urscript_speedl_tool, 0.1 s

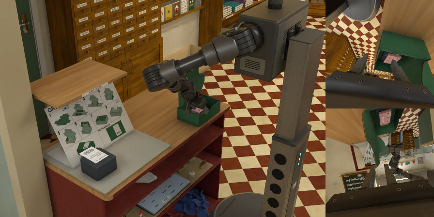R 252 944 2208, -59 32 -74, 78 2 -62, 26. L 195 1114 1941, 37 80 47, -78 0 62, 65. Base. Camera 1213, 0 50 87, 100 0 0

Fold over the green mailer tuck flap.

speedl(in_tool([-0.007, -0.002, 0.003, 0.01, -0.05, 0.02]), a=5) # right
rq_move(194) # right
speedl(in_tool([0.003, -0.003, -0.006, 0.00, 0.00, 0.00]), a=5) # left
rq_move(103) # left
set_base([0.000, 0.000, 0.00])
